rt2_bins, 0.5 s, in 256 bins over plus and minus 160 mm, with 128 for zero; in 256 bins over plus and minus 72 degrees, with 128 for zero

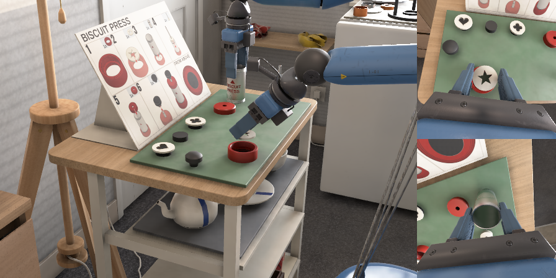R 556 -186 99, 0 0 -100, -30 -95 0, 51. L 471 158 82, 65 -21 -73, -30 -95 0, 49. Base. Camera 273 1286 579, 22 -88 -42, -97 -24 0

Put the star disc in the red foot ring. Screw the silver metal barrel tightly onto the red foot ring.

0 128 128 128 128 128 128 141 128 129 109 128 128 128 142 128 128 128
